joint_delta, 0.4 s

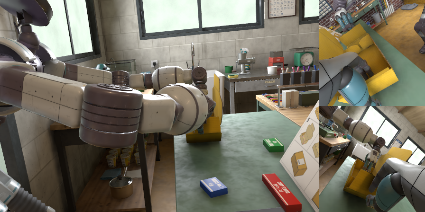R joints 105 51 -93 102 114 -19 -39, 750 -51 910, 19 41 -89, 39 80 45, 0, tips 22 41 151, 25 69 152, 9 54 89. L joints 95 34 -63 60 101 -87 -84, 837 225 845, 2 4 -100, 25 97 4, 70, tips 21 -13 153, 30 -103 155, 6 -104 155. Torso joints 420. Base. Camera 388 -1119 1280, 17 96 -23, 98 -20 -9

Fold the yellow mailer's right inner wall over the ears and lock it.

R426471574478536525428516t499493502i497520504m500500503 L498497487498478511503499t500500500i500500501m499500501
